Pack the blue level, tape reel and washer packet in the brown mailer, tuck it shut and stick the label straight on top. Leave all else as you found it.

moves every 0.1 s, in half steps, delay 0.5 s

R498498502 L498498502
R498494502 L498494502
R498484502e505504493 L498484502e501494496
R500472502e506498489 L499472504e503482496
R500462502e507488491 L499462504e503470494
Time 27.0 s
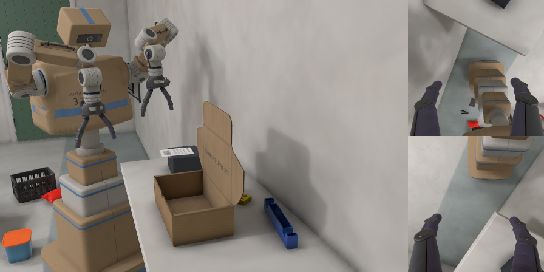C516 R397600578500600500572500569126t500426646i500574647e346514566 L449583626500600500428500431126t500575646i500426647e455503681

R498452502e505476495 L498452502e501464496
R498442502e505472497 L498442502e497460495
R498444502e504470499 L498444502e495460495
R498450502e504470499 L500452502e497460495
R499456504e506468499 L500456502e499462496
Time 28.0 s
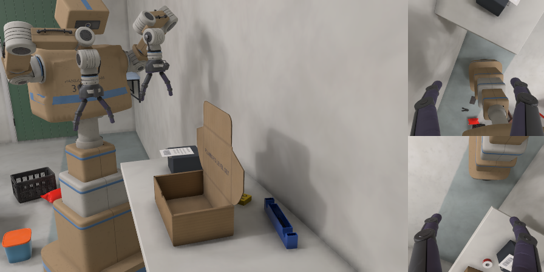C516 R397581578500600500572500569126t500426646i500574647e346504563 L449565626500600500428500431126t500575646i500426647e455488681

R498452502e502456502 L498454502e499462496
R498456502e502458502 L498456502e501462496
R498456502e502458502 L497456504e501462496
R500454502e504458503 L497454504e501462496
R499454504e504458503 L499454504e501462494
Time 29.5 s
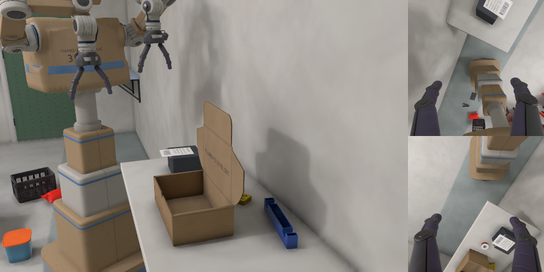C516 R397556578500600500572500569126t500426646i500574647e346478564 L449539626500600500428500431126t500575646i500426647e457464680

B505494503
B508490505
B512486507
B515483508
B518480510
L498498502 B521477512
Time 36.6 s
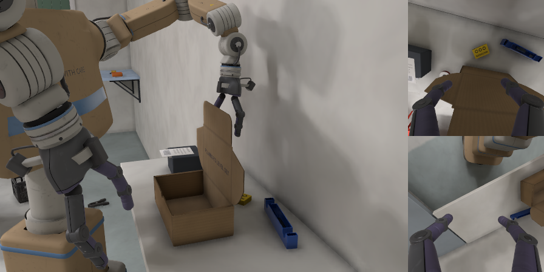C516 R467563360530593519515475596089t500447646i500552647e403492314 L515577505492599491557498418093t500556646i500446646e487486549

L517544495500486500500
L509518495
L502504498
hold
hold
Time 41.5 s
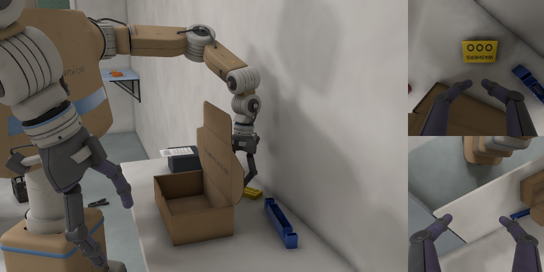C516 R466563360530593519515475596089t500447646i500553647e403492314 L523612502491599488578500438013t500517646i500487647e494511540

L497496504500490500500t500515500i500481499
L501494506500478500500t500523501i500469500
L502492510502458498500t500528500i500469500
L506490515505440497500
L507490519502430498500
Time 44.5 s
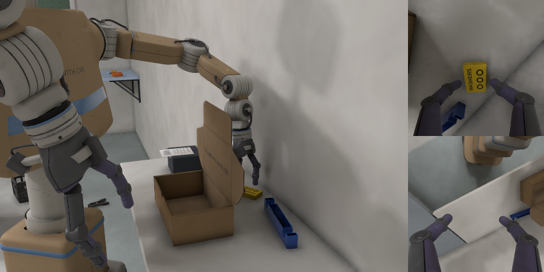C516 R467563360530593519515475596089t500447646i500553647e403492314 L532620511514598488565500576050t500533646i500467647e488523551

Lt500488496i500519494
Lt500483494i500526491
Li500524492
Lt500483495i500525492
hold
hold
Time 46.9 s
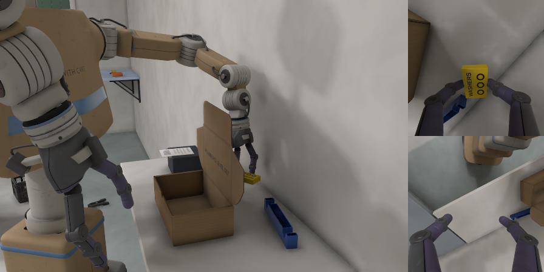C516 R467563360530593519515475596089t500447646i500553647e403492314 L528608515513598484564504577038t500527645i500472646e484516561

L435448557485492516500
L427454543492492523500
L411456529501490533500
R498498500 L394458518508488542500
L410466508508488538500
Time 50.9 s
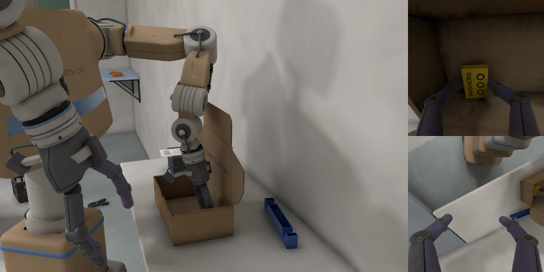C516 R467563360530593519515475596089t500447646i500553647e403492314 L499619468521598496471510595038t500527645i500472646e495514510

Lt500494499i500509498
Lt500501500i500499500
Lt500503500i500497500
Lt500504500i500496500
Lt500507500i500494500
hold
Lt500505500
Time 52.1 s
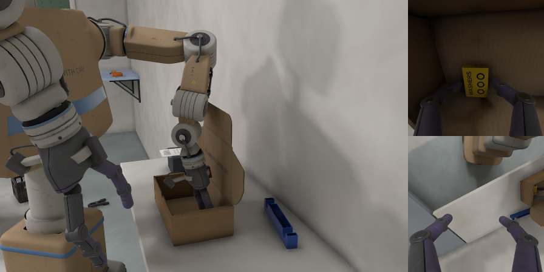C516 R466563360530593519515475596089t500447646i500553647e403492314 L499621468521598496471510595055t500536646i500464646e495515510

L481436519t500499500
L471416532
L471404532e500424524
L478400523
L486416512
L489438504
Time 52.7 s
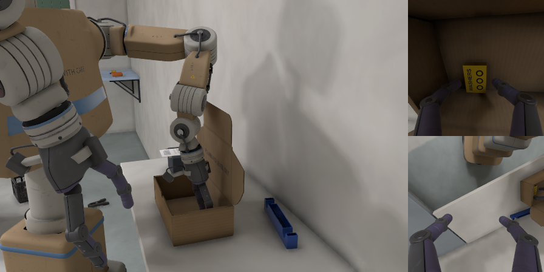C516 R467563360530593519515475596089t500447646i500553647e403492314 L496611470521598495471511595057t500538646i500464646e496510512

L492466501
L496486501
hold
hold
hold
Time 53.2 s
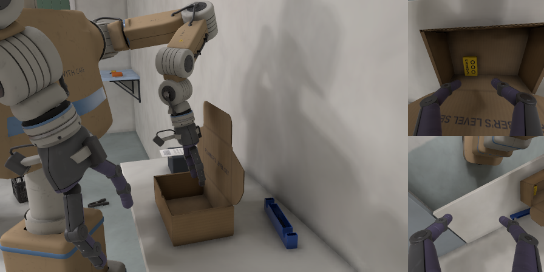C516 R466563360530593519515475596089t500447646i500553647e403492314 L492592474521598495472511595056t500537646i500464646e495493518

B500499505
B501498514
B501497527
B501496539
B501495551
B502494559
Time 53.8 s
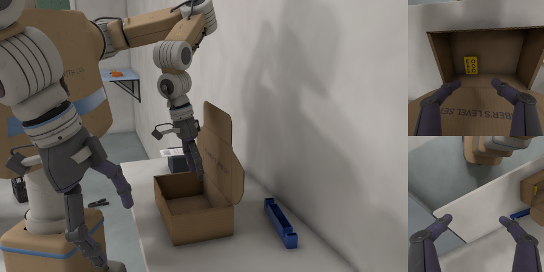C516 R467563360530593520515475596089t500447646i500553647e403492314 L492591474521598496471510595056t500537646i500464646e494492518

B503493566
B503492573
B503491578
B503491581
B503491580
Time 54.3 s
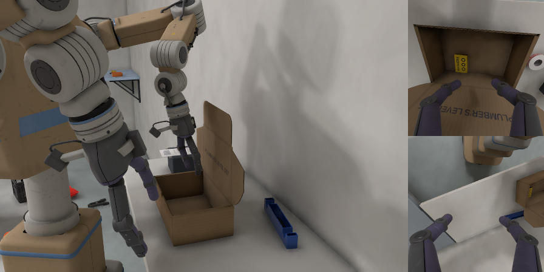C516 R481563369527593524500475597089t500446646i500553647e425492314 L488591485521598499457510590056t500537646i500464646e484492529

B502492577
B502492573
B502493568
B502493559
B502495550
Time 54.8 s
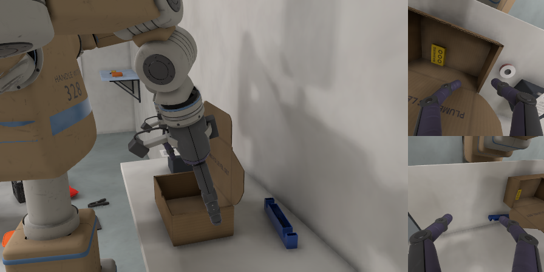C516 R502563389519593530473475593089t500446646i500553647e464492321 L477591503521598505434510574056t500537646i500464646e461492544

B502496538
B501497527
B500498513
hold
hold
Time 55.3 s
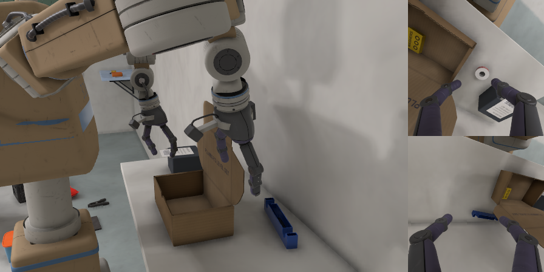C516 R515563410511593534453475584089t500446646i500553647e493492335 L464591515519598510418510557056t500537646i500464646e439492551

hold
R500498502t500502500 L498498502500502500500t500501500i500498500
R507506505498494500500t500513500i500489500 L499502504500512500500t500511500i500489500
R521516511498488498500 L501508508500524502500
R543532523497478495500i500489499 L504514513500542502500t500508500
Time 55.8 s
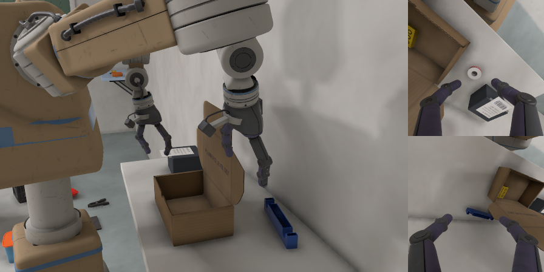C516 R517563415510593534448475582089t500446646i500553647e499492339 L461591517519598511416510553056t500537646i500464646e434492552

R563548536497466493500i500489499 L507520517502560502500
R572566545495456493500t500502500i500488500 L511522520502568502500
R575578554495450491500t500503499i500495500 L511522520502572500500e475518531
R569584565498444490500t500509499i500495500 L511522520500574498500e476514527
R559584576498438488500t500505500i500497500 L511522518501574496500
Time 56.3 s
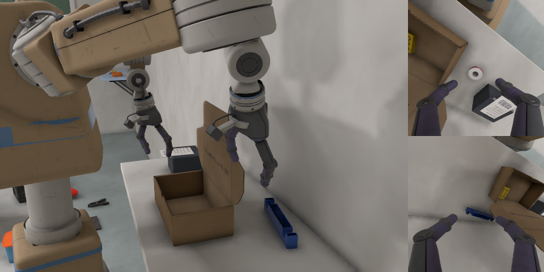C516 R523567417508594534441477577068t500459647i500543647e503492343 L462592519519598507426509567076t500547646i500455647e432494555

R545580590500434488500t500505500 L512520516503574494500
R533572600502432488500t500501500i500497500 L512518516503574492500
R526562597502436490500t500507499i500490498 L512520516501574492500e479526521
R519552584503446490500t500502500i500496500 L512522516502574490500e479530521
R511536560503462492500t500507499i500491498 L512524514502572488500e483534518
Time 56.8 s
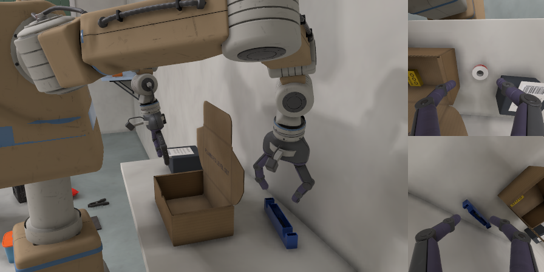C516 R541588433498595532411484542050t500466646i500533646e515498367 L466599523520598496481508598077t500547646i500453646e426498562

R506518537503476494500t500499501i500505501 L512522512504566486500
R502506516 L509518509504552488500
R497500504 L505510505501536492500
L504502503501518496500
Rt500499500 L500498500
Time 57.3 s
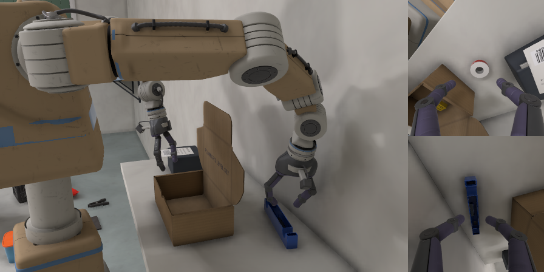C516 R548604455488595530401490492035t500472645i500524645e516509399 L470606528521596483550504586077t500547646i500453646e421505567

hold
hold
R496496497500498500500
R496500497t500506500i500495500 L498500498t500494500i500505500
R494514499 L498514498
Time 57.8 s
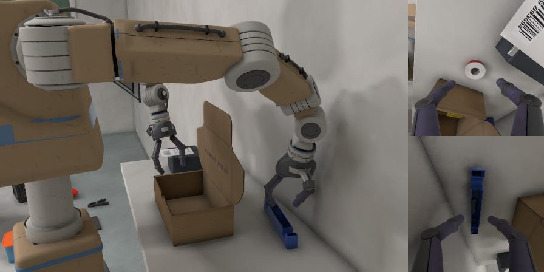C516 R548605457488595530401491489044t500469646i500530647e515511403 L471608529521596480568501573077t500547646i500453646e420507568

R492530501t500506500i500495500 L499528496i500505500
R491542505t500506500i500495500 L501542494t500495500i500505500
R489548506t500506500i500495500 L503548492t500495500i500505500e510552489
R491544507t500506500i500495500 L503546492i500505500e505554491
R493532503t500506500i500495500 L503532494t500495500i500505500e503538492
R494514501t500506500i500495500 L501514496t500495500i500505500
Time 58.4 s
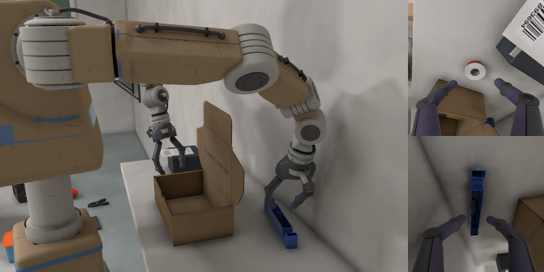C516 R548608457488595530401491488035t500475646i500526647e515514404 L472612529521596480568500573068t500542646i500458646e421509567

Rt500504498i500494498 L498504498t500495500i500505500
Rt500509496i500485495 Lt500495500i500505500
Rt500515493i500476490 Lt500495500i500505500
R496498497t500516493i500476490 Lt500497499i500506499
Rt500516493i500475490 Lt500491498i500515497
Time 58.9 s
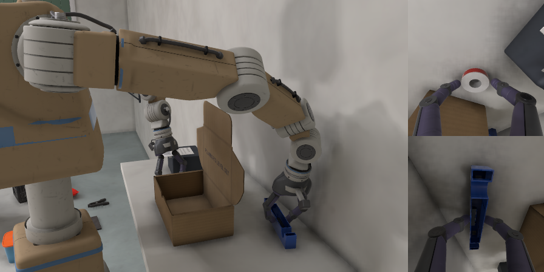C516 R547618459488595530401491488023t500482647i500522647e512522408 L473622527521596480568501573054t500535646i500464646e422519565

Ri500476490 Lt500485495i500525493
R496494497 Lt500483495i500525493
R496478497 Lt500482495i500525493
R496460497 L498494500
R496448497 L498478500
R496450497 L498460498
R496468497 L496450497
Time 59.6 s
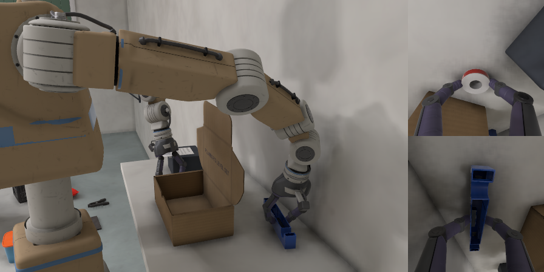C516 R546618459488595530401491488020t500483646i500520646e512522408 L473622527521596480568500573046t500531645i500468646e422519565

L498452498
L498470500
R496496499 L498488500
hold
hold
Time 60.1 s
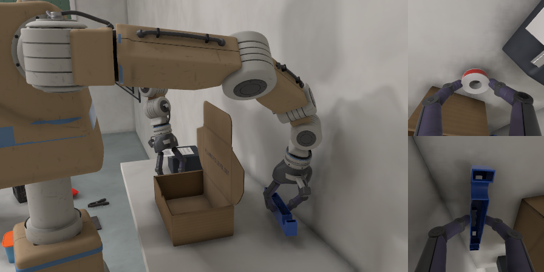C516 R547609459488595530401492488020t500483646i500520646e515514405 L473615527521596480568500573046t500531645i500468646e421515567

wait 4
R494496497
hold
hold
hold
L500482488500496500500
L502462474500490500500
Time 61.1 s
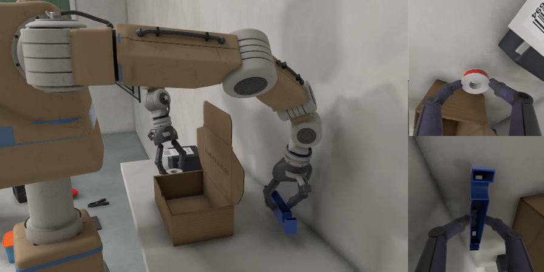C516 R546609459488595530401491488020t500483646i500520646e515514405 L473612527521596480568500573046t500531645i500468646e420513567

L505432452502482502500
L506408434501474504500
L510396425501472504500e545436456
L510402425501470504500e546432448
L510426421502468502500
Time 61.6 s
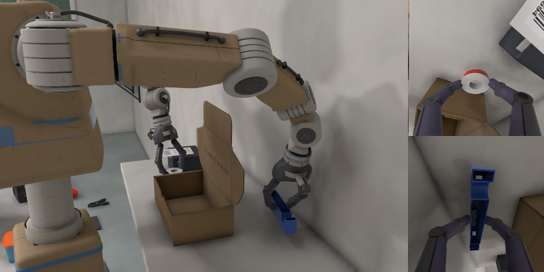C516 R546608459488595530401491488020t500483646i500520646e515514405 L473608525522596481565500576046t500531645i500468646e421511567

R496498497 L513454413502462502500
L519486400502454502500
L525508392502450502500
L526528399500448500500
L524538421500452498500
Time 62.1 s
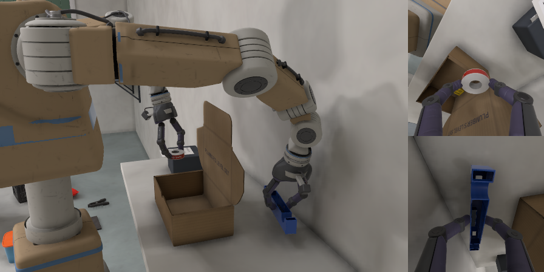C516 R546608459488595530401491488020t500483646i500520646e515514405 L476586507524596488544500590046t500531645i500468646e432496556

L523552453501458496500
L523562485501464494500e513546453
L523576520499468494500e505554483
L524584544499474496500e500558502
L518590551499478496500
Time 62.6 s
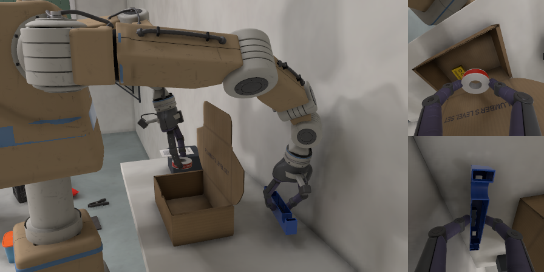C516 R546609458488595530401491488020t500483646i500520646e515514405 L483589482525597500502500600046t500531645i500468646e448500528

R496496499 L515588545501484496500
L508568529500490498500
L502546514500496498500
L497524506
hold
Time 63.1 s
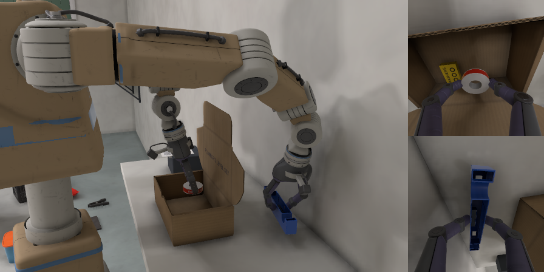C516 R546609459488595530401491488020t500483646i500520646e515514405 L490610487527596507475500597046t500531645i500468646e450514522

hold
hold
L498496502
hold
L497496504
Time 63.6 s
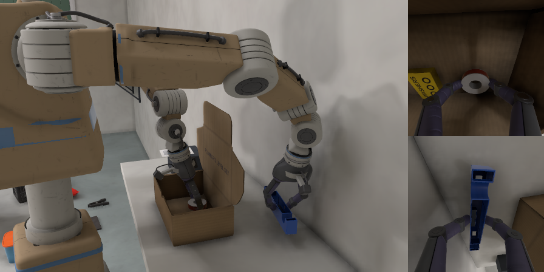C516 R546608459488595530401491488020t500483646i500520646e515514405 L491621490528596509471500596046t500531645i500468646e449522522

Rt500515494i500475489
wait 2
R488496484500498500500 Lt500491498i500513497
R479494464 Lt500499500i500501500
R464492432500496500500 Lt500502500i500498500
R450490403500494500500 L496494499t500504500i500496500
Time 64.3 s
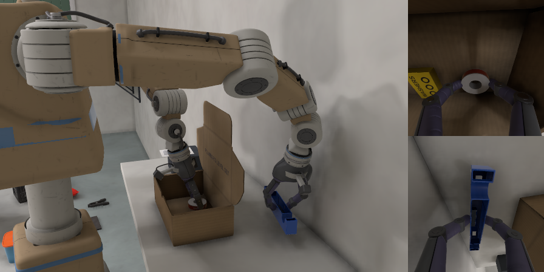C516 R546609459488595530401491488020t500483646i500520646e515514405 L491621491528596509471500596046t500531645i500468646e449522522

R440490388500492500500e503484377 L492480497t500509500i500493500
R435490381500492500500e490496369 L491460493t500509500i500493500
R435490381500490502500 L491426482498504498500t500506500i500496500
R438490387500490502500 L491400468495508495500t500502500
R444484415e471496413 L492392462495510493500
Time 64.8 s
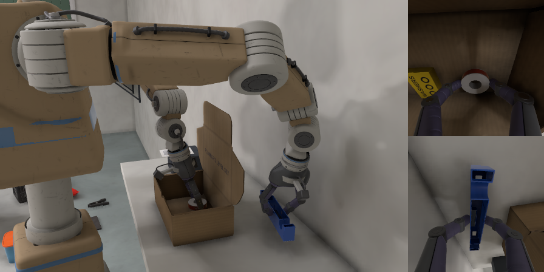C516 R540608446487595530401492485020t500483646i500520646e518509388 L491621491528596509471500596052t500533646i500465646e449522522

R448476441498494502500e472500435 L491398468495512491500e501434506
R447460474498494502500 L485412492495514491500e492440525
R441442501500494500500 L481426521493514491500
R436426533500496502500 L471446554493514491500
R433416554500496502500 L463458581494516489500
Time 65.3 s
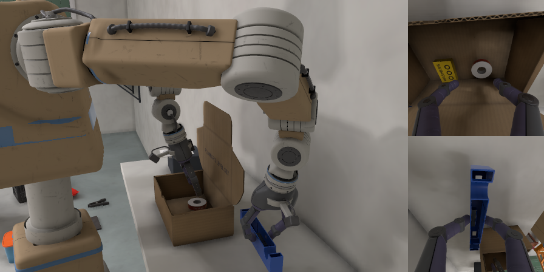C516 R525605417486595529403492478020t500483646i500520646e512507356 L490601484532595505475503597065t500541646i500460646e449510525

R434412573498496502500 L459468607494518487500
R437412581498496502500 L457476619494520485500
R440420588500496502500e523448576 L469482611495520483500e381514627
R444432587e518450582 L486488591493520481500e381524601
R448452585e515460589 L510494578493526477500
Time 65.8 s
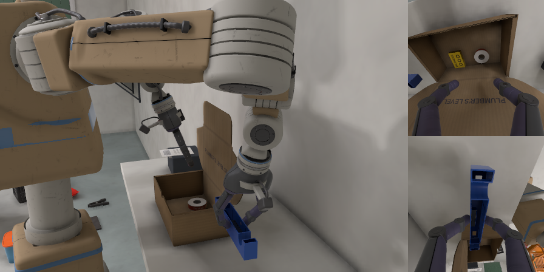C516 R510590419485595528404492474020t500483646i500520646e509502350 L485584492541591495489510599065t500541646i500460646e442498543

R455472582502498502500 L526498571494530473500
R461494581 L528500557496526473500
R468514578500498500500 L518498539497516479500
R472538577 L509498520498508488500
R477560571
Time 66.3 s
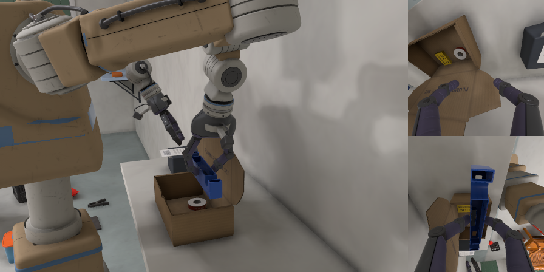C516 R494571443484595527404492472020t500483646i500520646e514490370 L481580520554582479514516598065t500541646i500460646e412503572

R482588564
R485608556
R490616541e493582558 Le505500497
R492620527e489584543
R496606514e488578526
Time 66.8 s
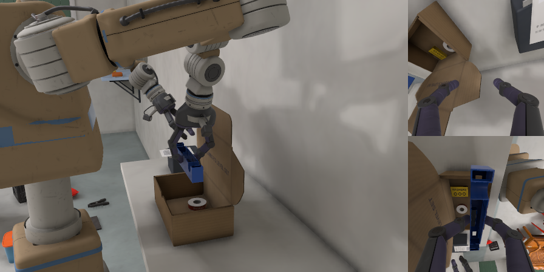C516 R487579461483595526405491471020t500483646i500520646e515493394 L485580527561574472526516595065t500541646i500460646e399510578

R497590504e490566515
R500564498e493542505
R501540494
R501518496
hold
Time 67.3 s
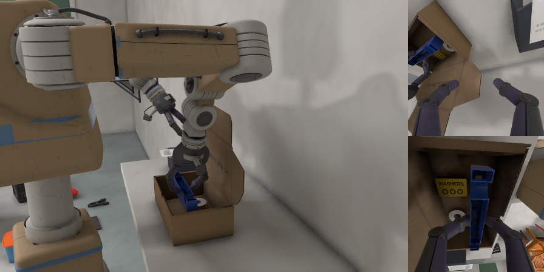C516 R484608473483595526405491471020t500483646i500520646e513514409 L485580527561574472525516595065t500541646i500460646e399510578

hold
hold
hold
L501498494
hold
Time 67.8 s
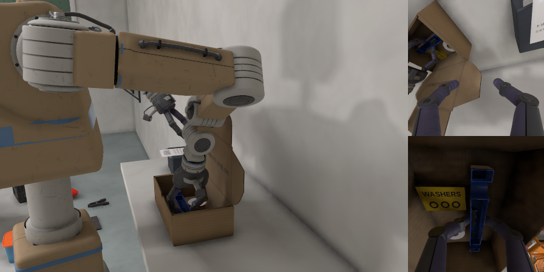C516 R484618473483595527405491471020t500483646i500520646e512521411 L485580527561574472525516595065t500541646i500460646e399510578

L499498494
hold
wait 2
Rt500509497i500485495
Rt500502499i500497499
Rt500498500i500502500
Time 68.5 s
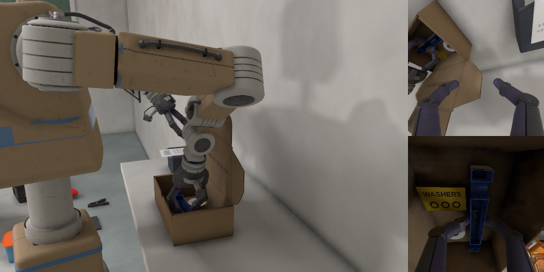C516 R484618473483595527405491471020t500483646i500520646e512521411 L485580526561574472525516595065t500541646i500460646e399510578

Rt500496500i500503500
Rt500491500i500506500
Rt500491500i500507500
Rt500495500i500503500
hold
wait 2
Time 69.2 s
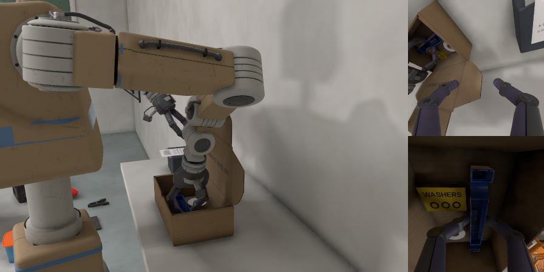C516 R485618473483595527405491471032t500476646i500525646e512521411 L485580526561574472525516595065t500541646i500460646e399510578

R501492496
R503476492502504500500
R507454483506512501500
R515430470512530504500
R520416461517546507500
R526412451523558512500
R525418445526562516500
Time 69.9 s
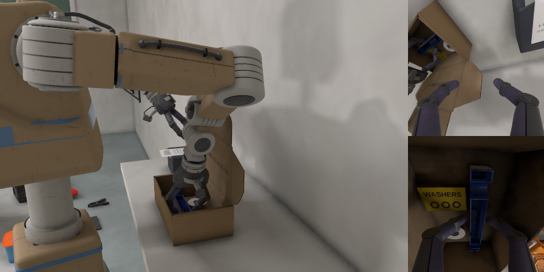C516 R485616472483595527404491472037t500473646i500527646e512520410 L485580527561574472525516595065t500541646i500460646e399510578

R524432435527558520500
R522444424527550524500e474500342
R520460408524540528500e452502329
R522472398522532530500e427506331
R524480394518528525500e412502349
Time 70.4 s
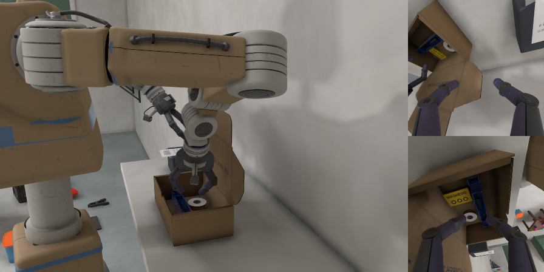C516 R491596463492588547402486511037t500473646i500527646e518513383 L485580526561574472526516595065t500541646i500460646e399510578

R526484411512526514500
R530484448502524498500
R537484481495524481500
R548480503487528466500
R549478512486528461500
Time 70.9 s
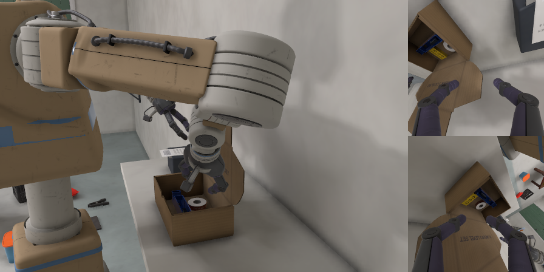C516 R498585437495574567419458540037t500473646i500527646e503513341 L485580526561574472526515595065t500541646i500460646e399510578

R539478512491524468500
R523486508495516479500
hold
R500496500499502496500
hold
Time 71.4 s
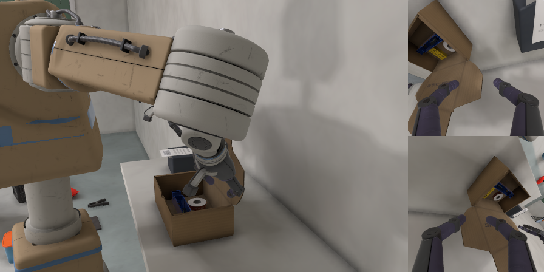C516 R509582434523575561423476559037t500473646i500527646e501512338 L485580526561574472525516595065t500541646i500460646e400510578

hold
R500498500
R501498504500498500500 L498498502 B499501498
R505498509500496500500 L497498506500498500500 B498502494
R508498511500496500500 L495496509500496500500 B496503490
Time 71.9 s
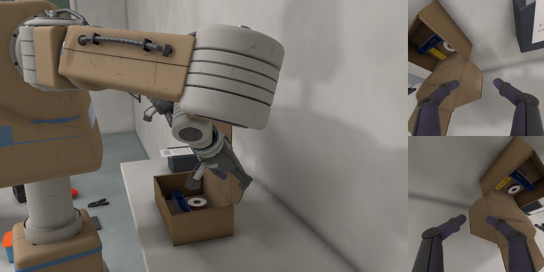C516 R513580435535574558425485565037t500473646i500527646e504512342 L485580526561574472525515595065t500541646i500460646e399510578

R512498516500494500500 L494496511500494500500 B495504487
R513496520500494500500 L494496513500494500500 B494505484
R518496525500492500500e517492521 L494498515500492500500 B493506481
R520496525500492498500e517490521 L493498517500492500500 B493507480
R522496528500492498500e517496523 L493498519500492500500 B492507478
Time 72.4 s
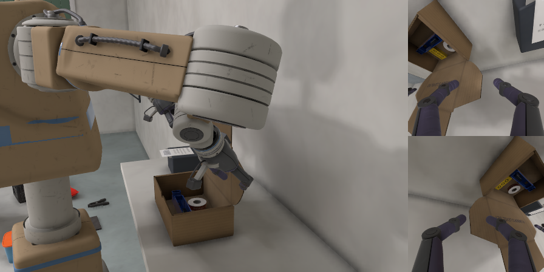C516 R513580435534574558425485564037t500473646i500527646e502512341 L485580526561574472526516595065t500541646i500460646e400510578

R522498530500492500500 L493498519500490500500 B492507477
R522498528500490500500 L491498519500490500500 B491507477
R520498525500490500500 L491498517500492500500 B492507478
R518496525500492500500 L493498517500492500500 B492507479
R519496523500494500500 L496498516500492500500 B493507481
